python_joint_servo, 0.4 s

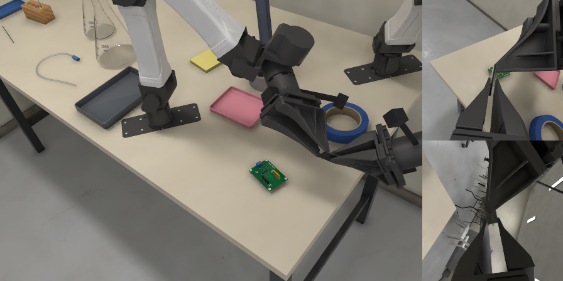R joints 60 0 138 -24 151 79, 374 -19 136, 98 -7 -20, 20 53 82, 17. L joints 19 33 92 54 26 98, 390 5 124, -29 -85 -44, -96 26 11, 9. Camera 798 -251 678, -68 6 -73, 21 97 -11
right.servo_j([1.040, 0.008, 2.416, -0.426, 2.640, 1.378])
right.gripper.move(0.017)
left.servo_j([0.331, 0.584, 1.598, 0.948, 0.457, 1.711])
left.gripper.move(0.009)

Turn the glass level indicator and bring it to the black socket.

right.servo_j([1.040, 0.010, 2.415, -0.426, 2.643, 1.381])
right.gripper.move(0.022)
left.servo_j([0.331, 0.584, 1.598, 0.945, 0.457, 1.710])
left.gripper.move(0.004)
